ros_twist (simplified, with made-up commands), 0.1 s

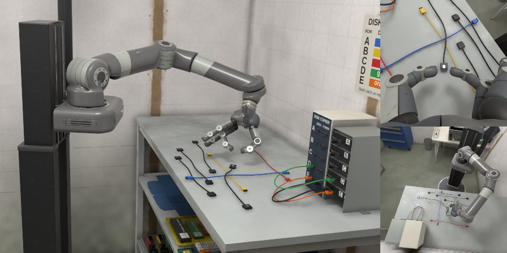R 607 63 65, -24 -55 -80, -95 30 8, 26, tips 0 -26 158, 30 124 157, 0 24 161, -30 125 157. Base. Camera 432 -1663 613, 0 97 -26, 100 2 5

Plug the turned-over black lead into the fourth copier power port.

twist: {linear: {x: -0.012, y: -0.014, z: -0.018}, angular: {x: 0.99, y: -0.29, z: -0.08}}
gripper: {position: 0.026}
thumb: {thumb_x: 0.000, thumb_y: 0.000, thumb_z: 0.000}
index: {index_x: 0.000, index_y: 0.000, index_z: 0.000}
middle: {middle_x: 0.000, middle_y: 0.000, middle_z: 0.000}
ring: {ring_x: 0.000, ring_y: 0.000, ring_z: 0.000}
cmd_vel: {linear: {x: 0.000, y: 0.000}, angular: {z: 0.00}}
